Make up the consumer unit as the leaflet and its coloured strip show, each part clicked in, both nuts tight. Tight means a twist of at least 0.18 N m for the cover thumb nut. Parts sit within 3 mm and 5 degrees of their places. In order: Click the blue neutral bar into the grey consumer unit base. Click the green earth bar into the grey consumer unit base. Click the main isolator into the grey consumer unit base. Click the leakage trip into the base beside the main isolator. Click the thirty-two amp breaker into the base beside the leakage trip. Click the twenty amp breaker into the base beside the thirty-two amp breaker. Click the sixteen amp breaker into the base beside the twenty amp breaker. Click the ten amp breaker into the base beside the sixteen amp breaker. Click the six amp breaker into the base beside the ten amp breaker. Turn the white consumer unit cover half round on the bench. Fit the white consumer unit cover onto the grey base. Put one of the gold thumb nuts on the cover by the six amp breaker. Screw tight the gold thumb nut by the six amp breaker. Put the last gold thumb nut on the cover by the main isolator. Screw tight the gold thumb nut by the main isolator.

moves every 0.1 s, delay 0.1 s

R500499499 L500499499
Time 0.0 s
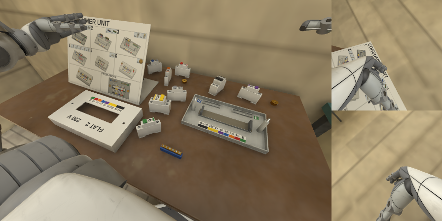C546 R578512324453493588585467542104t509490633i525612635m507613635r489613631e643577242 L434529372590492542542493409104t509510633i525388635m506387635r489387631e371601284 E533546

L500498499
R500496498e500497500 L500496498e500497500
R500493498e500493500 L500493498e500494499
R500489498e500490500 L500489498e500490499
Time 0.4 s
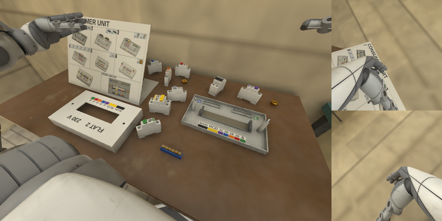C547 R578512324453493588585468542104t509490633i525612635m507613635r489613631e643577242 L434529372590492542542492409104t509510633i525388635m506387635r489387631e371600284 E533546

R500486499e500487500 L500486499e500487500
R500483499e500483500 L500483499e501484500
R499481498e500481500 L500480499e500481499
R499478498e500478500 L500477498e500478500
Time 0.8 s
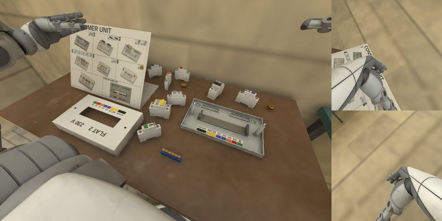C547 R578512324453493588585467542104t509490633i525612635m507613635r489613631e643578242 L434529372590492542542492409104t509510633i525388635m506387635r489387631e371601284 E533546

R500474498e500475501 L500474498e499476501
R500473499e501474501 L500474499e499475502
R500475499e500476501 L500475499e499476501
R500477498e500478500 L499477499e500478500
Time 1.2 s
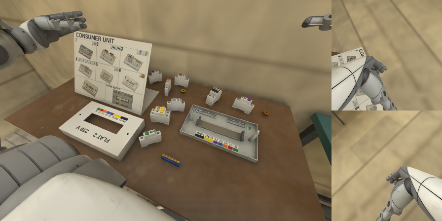C546 R578511324453493588585467542104t509490633i525612635m507613635r489613631e643577243 L434527372590492542542492409104t509510633i525388635m506387635r489387631e371601285 E533546

R500477498e500478500 L500477498e500478500
R500478498e500478500 L500477498e500478500
R500478499e500479500 L500478498e500479500
R500478499e500479500 L500478499e500479500
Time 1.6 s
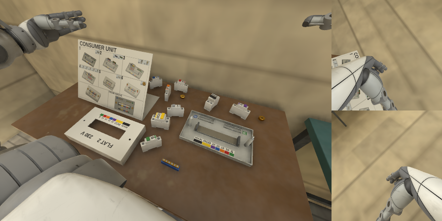C546 R578511324453493588585468542104t509490633i525612635m507613635r489613631e643577243 L434527372590492542542492409104t509510633i525388635m506387635r489387631e371600285 E533546

R500478499e500479500 L500477499e500478500
R500477498e500478500 L500477499e500478500
R500478498e500479499 L500478498e500479499
R500478498e500479499 L500478498e500479499
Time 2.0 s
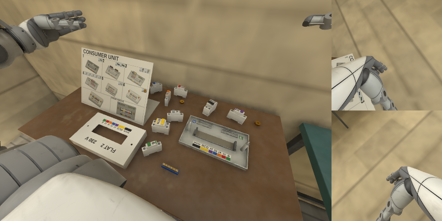C546 R578511324453493588585467542104t509490633i525612635m507613635r489613631e643577243 L434527372590492542542492409104t509510633i525388635m506387635r489387631e371600285 E533546

R500477498e500478500 L500477498e500478500
R500478498e500478500 L500478499e500479500
R500478499e500478500 L500477499e500479500
R500479499e500479500 L500478498e500479500
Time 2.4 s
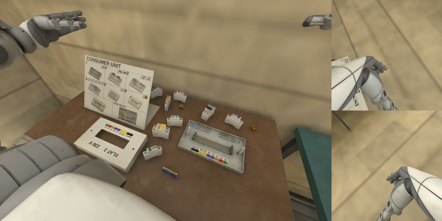C546 R578511324453493588585468542104t509490633i525612635m507613635r489613631e643577243 L434527372590492542542492409104t509510633i525388635m506387635r489387631e371600285 E533546

R500480498e500480500 L500480498e500480499
R500480498e500481500 L500480498e500481499
R500478498e500479500 L500478498e500479500
R500479498e500479500 L500479499e500480500
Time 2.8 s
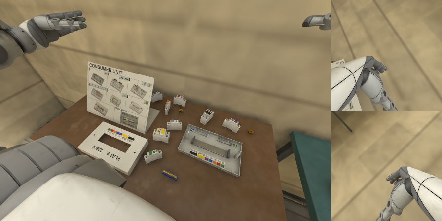C546 R578511324453493588585467542104t509490633i525612635m507613635r489613631e643577243 L434527372590492542542492409104t509510633i525388635m506387635r489387631e371600284 E533546

R500480498e500480500 L500480499e500481500
R500479499e500480500 L499479498e500480500
R500478499e500479500 L500477498e500479500
R500478498e500479500 L500478498e500478500
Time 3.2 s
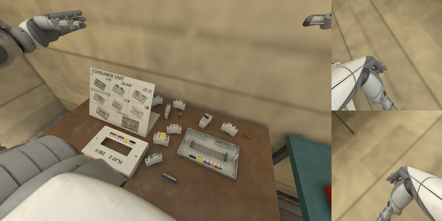C547 R578511324453493588585467542104t509490633i525612635m507613635r489613631e643577243 L434527372590492542542492409104t509510633i525388635m506387635r489387631e371600284 E533546

R500479498e500479500 L500479498e500479500
R500479498e500479500 L500479498e500480500
R500479498e500480500 L500479499e500480500
R500480498e500481500 L500480499e500481500
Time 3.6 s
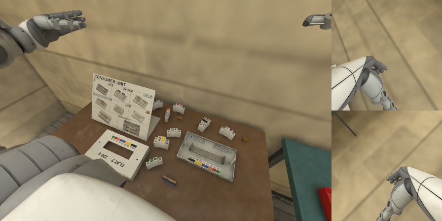C546 R578511324453493588585467542104t509490633i525612635m507613635r489613631e643577243 L434527372590492542542492409104t509510633i525388635m506387635r489387631e371600285 E533546

R500481498e500482500 L500481498e500482500
R500482498e500482500 L500481498e500482499
R500480498e500481500 L500480498e500481500
R500480498e500480500 L500479498e500481500
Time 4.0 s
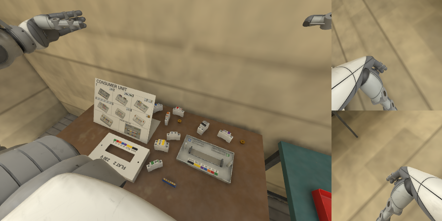C546 R578511324453493588585468542104t509490633i525612635m507613635r489613631e643577242 L434527372590492542542492409104t509510633i525388635m506387635r489387631e371600284 E533546

R500479498e500480500 L500479498e500480500
R500480498e500480500 L500479498e500480500
R500482499e500482500 L500482498e501482499
R500484499e499484499 L500484499e502484498
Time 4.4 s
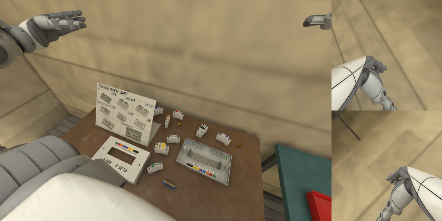C546 R578511324453493588585468542104t509490633i525612635m507613635r489613631e643577242 L434527372590492542542492409104t509510633i525388635m506387635r489387631e371600285 E533546

R499487498e499488498 L499487499e502487497
R499491498e500491498 L499491498e501491498
R500495498 L500495498e500495499
hold
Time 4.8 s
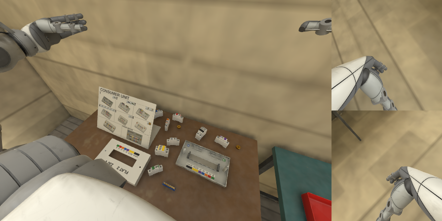C546 R578513324453493588585467542104t509490633i525612635m507613635r489613631e643578242 L434529372590492542542492409104t509510633i525388635m506387635r489387631e371601283 E533546

hold
hold
Ri499500500m500497500
Ri497500500m499479497r499486501
Ri494500500m499449481r499458493
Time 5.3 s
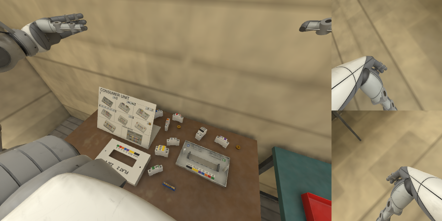C546 R578513324453493588585467542102t509490633i524612635m506605635r488609632e643578242 L434529372590492542542492409104t509510633i525388635m506387635r489387631e371601283 E533546

Ri493500499m500443455r500436464
Rm501463452r501452446
Rm501488469r502478456
hold
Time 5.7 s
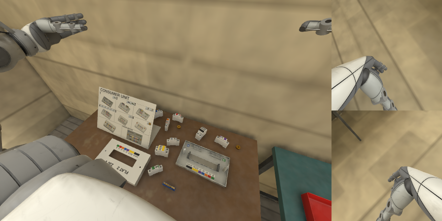C546 R578513324453493588585468542074t509490633i517612634m506548587r488544586e643578242 L434529372590492542542492409104t509510633i525388635m506387635r489387631e371601283 E533546

Rm500500497r501499493
Rr500501495
Rm500500499
hold
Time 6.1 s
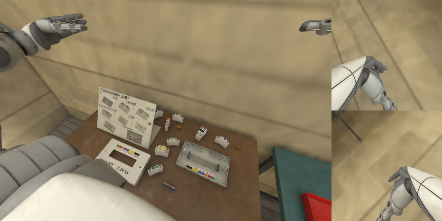C546 R578513324453493588585467542074t509490633i517612634m506547581r489543572e643577242 L434529372590492542542492409104t509510633i525388635m506387635r489387631e371601283 E533546

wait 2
R497502498500498501500
R490508499498494503500e498503500
R479517501496488507500e498506499
R468526500494482513500e498511498
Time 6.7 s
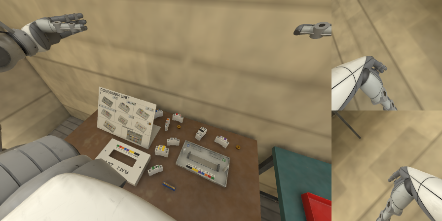C546 R573517324446493584582474551074t509490633i517612634m506547580r489544572e643579242 L434529372590492542542492409104t509510633i525388635m506387635r489387631e371601284 E533546

R458534497490476518500e497516497
R450541491486470525500e496519494
R444543482482465533500e495523490
R442542473476462540500e494526489
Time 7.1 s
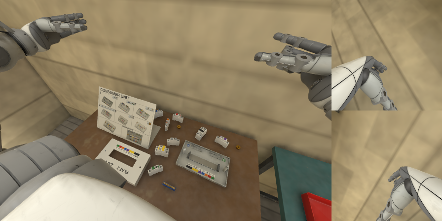C547 R554531321423484562561506579074t509490633i517612634m506547580r489544572e641585241 L434529372590492542542492409104t509510633i525388635m506387635r489387631e371600284 E533546

R443536464470460548500e492527488
R450527458463460556500e491529485
R461516458456461562500e489529483
R475508463450463567500e488530481
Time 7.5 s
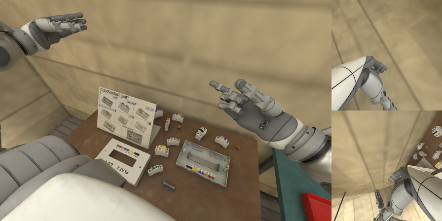C547 R531543305425443533482565573074t509490633i517612634m506547580r489544572e637599236 L434529372590492542542492409104t509510633i525388635m506387635r489387631e371600284 E533546

R490503474444465572500e487530479
R503505489440467575500e485530478
R513513505437471576500e483529478
R519528519435475576500e479531478
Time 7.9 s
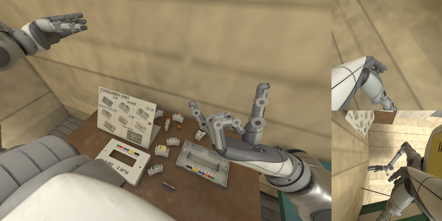C546 R532545298479431570403521492074t509490633i517612634m506547580r489544572e630613227 L434529372590492542542492409104t509510633i525388635m506387635r489387631e371600284 E533546

R519547527435480576500e472536475
R516567527436486574500e471534473
R509584522437492570500e473529472 L500499498
R501596512439498564500e475525474
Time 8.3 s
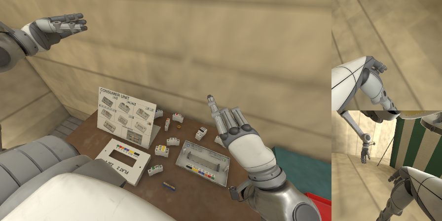C546 R539572311490512599447415505074t509490633i517612634m506547580r489544572e621625217 L434529372590492542542492409104t509510633i525388635m506387635r489387631e371601284 E533546

R492601500443503557500e477520475
R485599487446507549500e479517478
R480591476450509540500e481514480
R478580469456509531500e483511484
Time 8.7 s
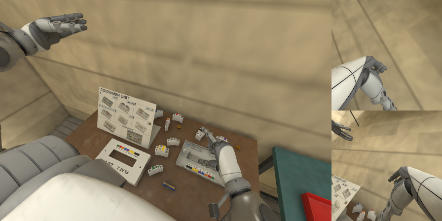C546 R534617309459565565519437575074t509490633i517612634m506547580r489544572e611635205 L434529372590492542542492409104t509510633i525388635m506387635r489387631e371600284 E533546

R479566466462509524500e486509487
R482550468470508517500e489506491
R486535474478506511500e492504495
R492521483486503506500e495503498
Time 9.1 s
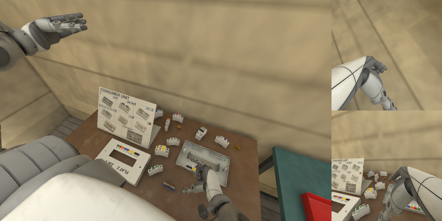C546 R524644294441573534542492590074t509490633i517612634m506547580r489544572e605639198 L434529372590492542542492409104t509510633i525388635m506387635r489387631e371600284 E533546

R497509492493501502500e498501501
hold
hold
R500500499
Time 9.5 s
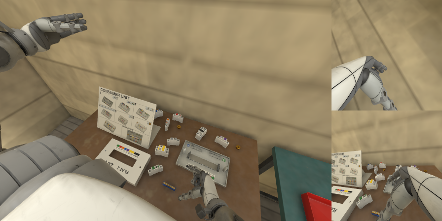C546 R522647291439574528544502590074t509490633i517612634m506547580r489544572e603639197 L434529372590492542542492409104t509510633i525388635m506387635r489387631e371600284 E533546

hold
hold
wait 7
R499505500t501504501i500492502
R496513501t501507501i500489502
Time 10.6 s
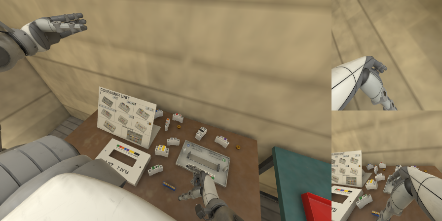C546 R522648291440574528544501590073t509490633i517612634m506547580r489544572e603640197 L434529372590492542542492409104t509510633i525388635m506387635r489387631e371601284 E533546

R492523502t502510501i500488501
R490532503t502510500i500489500e489505493
R487540504t502509500i500490500e486506493
R486544505500501500500t502509500i500490500e482508493
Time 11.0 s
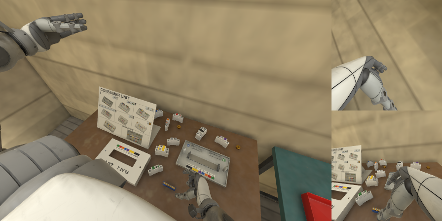C546 R518662292440574528544501590050t511504634i517594636m506547580r489544572e598642194 L434529372590492542542492409104t509510633i525388635m506387635r489387631e371600284 E533546

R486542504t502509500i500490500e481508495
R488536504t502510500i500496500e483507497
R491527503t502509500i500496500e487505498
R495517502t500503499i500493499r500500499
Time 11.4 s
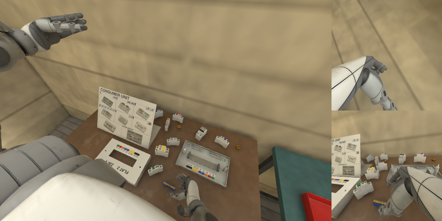C546 R512678295440575529545502589034t513516634i517585636m506547580r489544572e591645193 L434529372590492542542492409104t509510633i525388635m506387635r489387631e372601284 E533546

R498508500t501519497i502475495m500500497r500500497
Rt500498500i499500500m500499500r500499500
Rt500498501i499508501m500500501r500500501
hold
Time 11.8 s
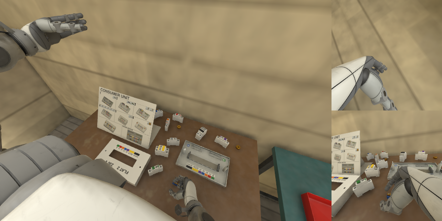C546 R511680295440575529545502589023t514522634i517575635m506547579r489543570e589645193 L434529372590492542542492409104t509510633i525388635m506387635r489387631e371601284 E533546

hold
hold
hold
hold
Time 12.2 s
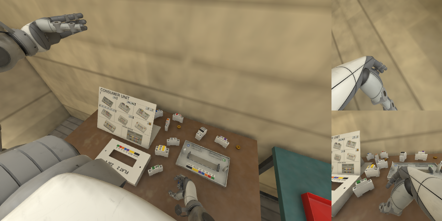C546 R512680295440575529545502589029t513519634i516582635m506547580r489544571e589645193 L434529372590492542542492409104t509510633i525388635m506387635r489387631e372601284 E533546

R501499499
hold
R501500499
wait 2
R506499498
R514498496
R525497494
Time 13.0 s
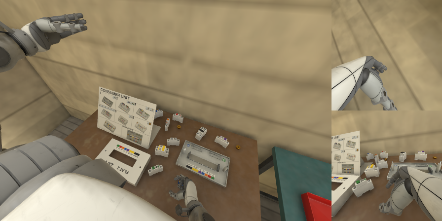C546 R513680294440575529545502589029t513519634i516582635m506547580r489544571e590645192 L434529372590492542542492409104t509510633i525388635m506387635r489387631e372601284 E533546

R533496493e529486490
R536496492e532483489
R536496493e529483488
R528497495e521486490
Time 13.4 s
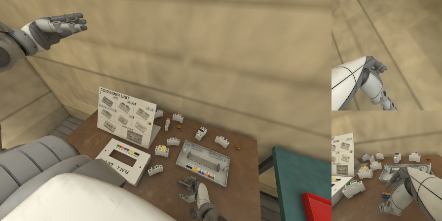C546 R527678292440575529545502589029t513519634i516582635m506547580r489544571e604638186 L434529372590492542542492409104t509510633i525388635m506387635r489387631e371601284 E533546

R517498496e513490493
R508499497e506495496
hold
hold
